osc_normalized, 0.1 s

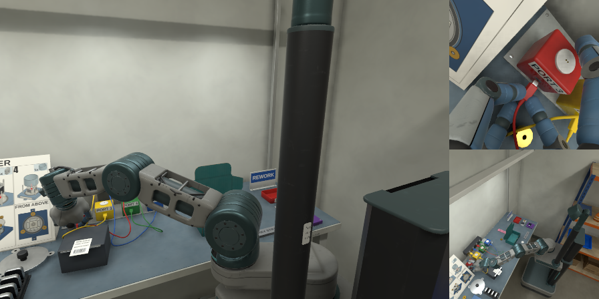R 663 498 31, 59 -4 -81, -5 -100 1, 5, tips 0 -10 156, 93 0 157, 0 15 159, -25 0 157. Base. Camera -309 400 543, 86 -44 -27, -45 -89 0

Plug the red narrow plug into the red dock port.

[0.007, 0.001, -0.001, 0.000, 0.000, 0.000, 1.00, 0.000, 0.000, 0.000, 0.000, 0.000, 0.000, 0.000, 0.000, 0.000, 0.000, 0.000, 0.000, 0.000, 0.000, 0.000]
